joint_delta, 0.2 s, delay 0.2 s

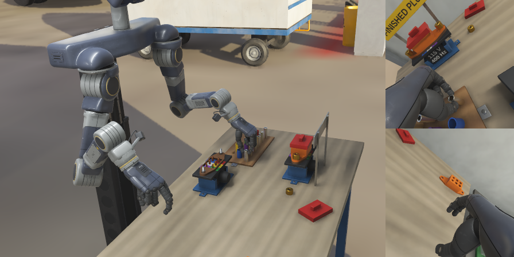R joints 89 25 -51 116 40 -95 -19, 383 -392 1007, 0 0 -100, 100 1 0, 69, tips 15 5 125, 24 88 126, 6 89 126, -10 40 66, -21 39 60. L joints 94 23 -109 115 8 -72 24, 426 200 908, 0 0 -100, -100 -1 0, 4, tips 15 -32 125, 16 -59 125, 6 -44 73, -10 -41 65, -21 -39 59. Torso joints 666. Base. Camera 992 -1176 1668, -47 79 -40, 87 48 -7

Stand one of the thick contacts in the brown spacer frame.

R500500500500500500500501t500500500i500500500m500500500r500500500l500500500 L441483573533502438486496t501488496i502512496m500500496r500500496l501499496 B500500500
